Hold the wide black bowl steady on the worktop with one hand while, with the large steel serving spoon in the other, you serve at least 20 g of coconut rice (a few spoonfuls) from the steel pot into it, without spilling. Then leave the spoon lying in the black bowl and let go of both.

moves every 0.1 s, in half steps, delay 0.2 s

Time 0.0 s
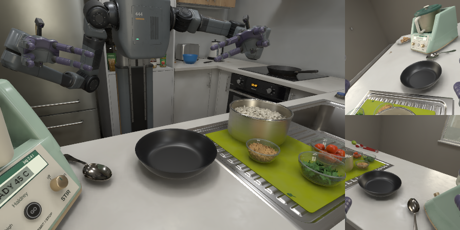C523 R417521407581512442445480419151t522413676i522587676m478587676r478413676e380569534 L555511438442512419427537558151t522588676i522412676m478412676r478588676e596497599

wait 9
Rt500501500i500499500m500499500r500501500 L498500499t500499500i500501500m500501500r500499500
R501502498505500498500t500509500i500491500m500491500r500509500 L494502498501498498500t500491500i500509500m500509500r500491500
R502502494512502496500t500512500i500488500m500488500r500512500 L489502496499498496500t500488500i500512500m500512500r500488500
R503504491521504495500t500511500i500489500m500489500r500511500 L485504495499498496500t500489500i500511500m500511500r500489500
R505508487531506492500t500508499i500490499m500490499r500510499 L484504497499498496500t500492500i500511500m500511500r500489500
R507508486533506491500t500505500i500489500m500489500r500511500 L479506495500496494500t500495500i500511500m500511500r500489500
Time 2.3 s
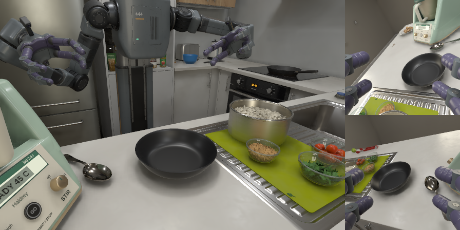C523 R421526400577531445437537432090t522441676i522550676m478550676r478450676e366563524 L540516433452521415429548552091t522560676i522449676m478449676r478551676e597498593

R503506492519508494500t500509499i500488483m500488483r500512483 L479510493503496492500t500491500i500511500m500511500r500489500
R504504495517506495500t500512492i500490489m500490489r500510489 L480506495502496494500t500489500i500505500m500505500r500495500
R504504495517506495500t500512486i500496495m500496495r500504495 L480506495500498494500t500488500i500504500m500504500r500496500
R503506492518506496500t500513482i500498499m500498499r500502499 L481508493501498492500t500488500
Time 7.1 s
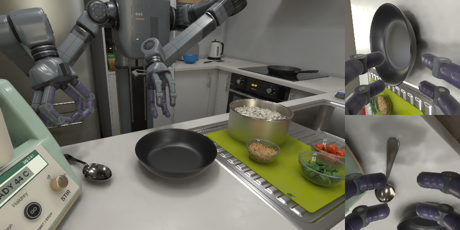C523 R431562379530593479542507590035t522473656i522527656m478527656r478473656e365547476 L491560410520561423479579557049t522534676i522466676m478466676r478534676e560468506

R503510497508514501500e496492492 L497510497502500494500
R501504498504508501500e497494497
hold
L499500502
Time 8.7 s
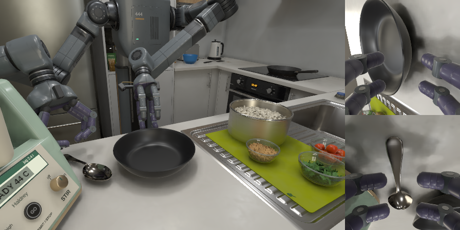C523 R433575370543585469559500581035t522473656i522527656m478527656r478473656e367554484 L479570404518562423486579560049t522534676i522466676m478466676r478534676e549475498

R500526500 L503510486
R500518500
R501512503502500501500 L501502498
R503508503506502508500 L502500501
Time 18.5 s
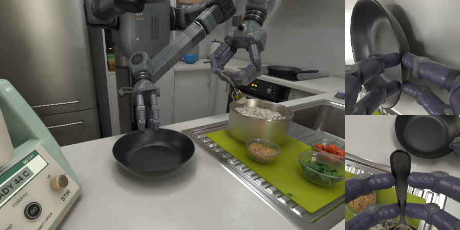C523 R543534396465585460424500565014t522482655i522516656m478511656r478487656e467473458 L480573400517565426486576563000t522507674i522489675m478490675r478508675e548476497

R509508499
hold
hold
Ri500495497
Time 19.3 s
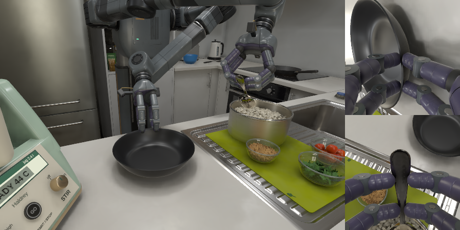C523 R548536395467583456420501560014t522482656i522515655m478511656r478487656e471475461 L480573400517565426486576563000t522507674i522489675m478490675r478508675e548476497

R514530509497500503500
R517538512 L501502498502500501500
R516538514 L501502498
R516536514503500497500
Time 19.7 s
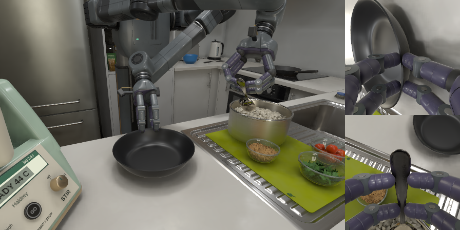C523 R550541397466582454420501560014t522482656i522515655m478511656r478487656e475479465 L480573400517565426485576564000t522507674i522489675m478490675r478508675e549475497

R512536513509500493500 L501502498500500500500
R510534514512498491500
R508534513512498491500 L501502498501500498500
R510532519514500490500
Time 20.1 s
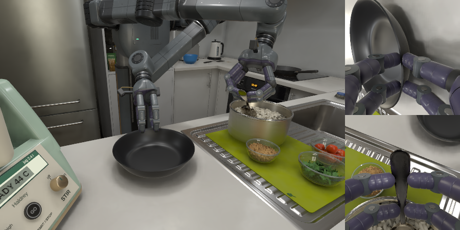C523 R553549400468585457420501560014t522482656i522515655m478511656r478487656e476483466 L480573400516566427485575564000t522507674i522489675m478490675r478508675e549475497

R514524522514500490500 L501502498500500500500
R517520523513500492500
R518518526513500492500
R515514522514500490500
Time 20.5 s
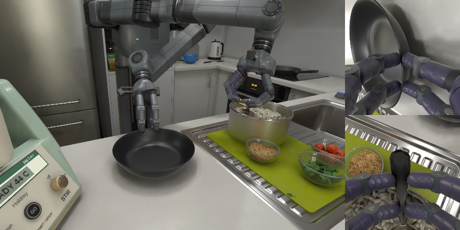C523 R556555404475591466420500560014t522482656i522515655m478511656r478487656e475485465 L480573400517567427485575565000t522507674i522489675m478490675r478508675e549475497

R507510511518500485500
R497504501524502479500
R488498492528504476500
R483494488530504475500
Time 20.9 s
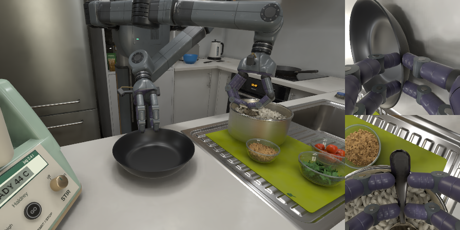C523 R559558408481595476420500560014t522482656i522515655m478511656r478487656e472486462 L480573400516567427485575565000t522507674i522489675m478490675r478508675e549475497

R482494485530502475500
R487496483530502477500
R495498479530504477500
R501498479530504475500
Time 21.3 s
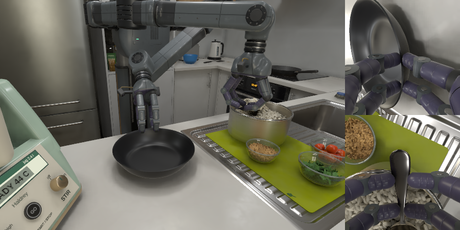C523 R556557407501600499422501562014t522482656i522515655m478511656r478487657e459489450 L480573400516567427485575565000t522507674i522489675m478490675r478508675e549475497

R504492482528502476500
R503486486523502476500
R503478492517502483500
R501480498510500491500
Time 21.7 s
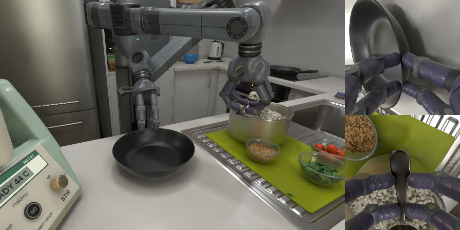C523 R557556403518596520423501564014t522482656i522515655m478511656r478487657e457492449 L480573400516567427485575565000t522507674i522489675m478490675r478508675e549475497

R503486503
hold
hold
hold
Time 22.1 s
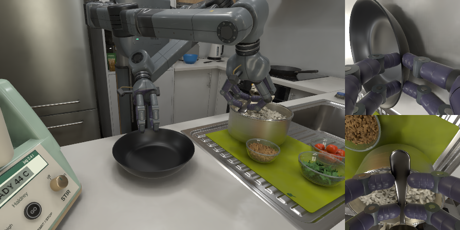C523 R558552403524593526423502564014t522482656i522515655m478511656r478487657e456492449 L480573399516567427485575565000t522507674i522489675m478490675r478508675e549475497

R498500499
hold
hold
hold
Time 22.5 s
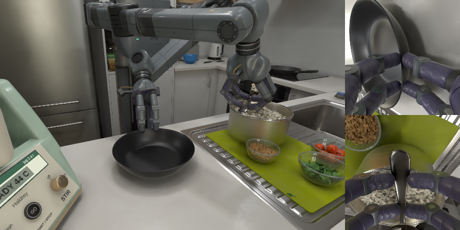C523 R558552403524594526423502564014t522482656i522515655m478511656r478487657e456492449 L480573399516567427485575565000t522507674i522489675m478490675r478508675e549475497

hold
Rt500503498i500496499m500497498r500507496
hold
Lt500481490i500536478r500469482
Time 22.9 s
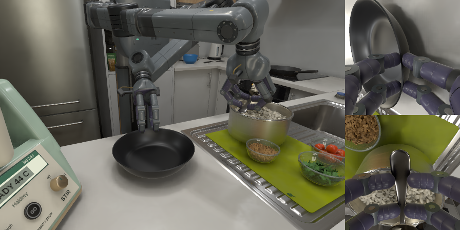C523 R558552403524594526423502564014t522482656i522515655m478511656r478487657e456492449 L480573399516567427485575565000t522507674i522489675m478490675r478508675e549475497

hold
hold
hold
hold
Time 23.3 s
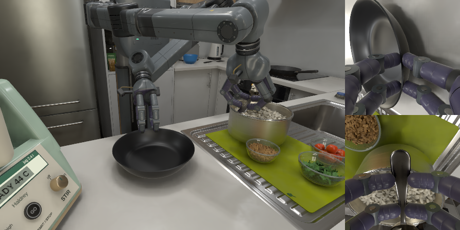C523 R558552403524594526423502564014t522483655i522516655m478511657r478488657e456492449 L480573399516567427485575565000t522507674i522489675m478490675r478508675e549475497

hold
hold
hold
hold
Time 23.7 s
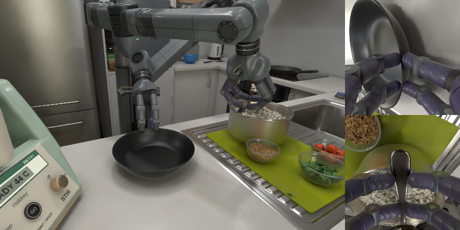C523 R558552403524594526423502564014t522483655i522516656m478511657r478488657e456492449 L480573399516567427485575565000t522507674i522489675m478490675r478508675e549475497

hold
hold
hold
R493500495502500501500
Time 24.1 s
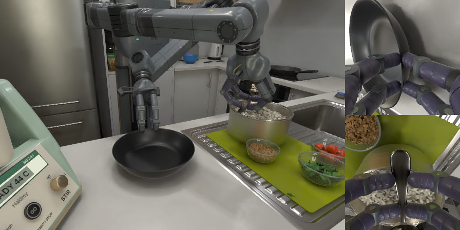C523 R558552403524594526423502564014t522483655i522516656m478511657r478488657e456492449 L480573399516567427485575565000t522507674i522489675m478490675r478508675e549475497

R482500490503500499500
R468500482503502497500
R452500473503502497500
R437500463505500498500
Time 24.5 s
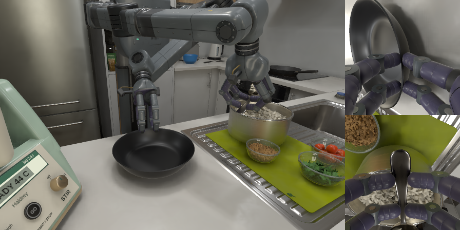C523 R556552402524593527423502564014t522483655i522516656m478511657r478488657e455492448 L480573399516567427485575565000t522507674i522489675m478490675r478508675e549475497

R424500458505500498500
R417500454505502498500
R414500450505502498500
R413500452
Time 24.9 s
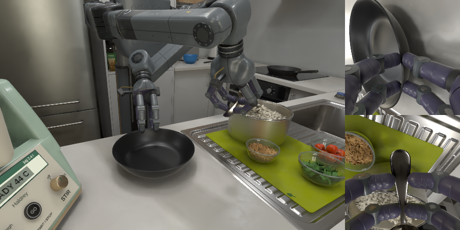C523 R543552395526592529424502565014t522483655i522516656m478511657r478488657e443495442 L480573399516567427485575565000t522507674i522489675m478490675r478508675e549475497

R413500452503500499500
R414500450
R414502450502502501500
R413504452
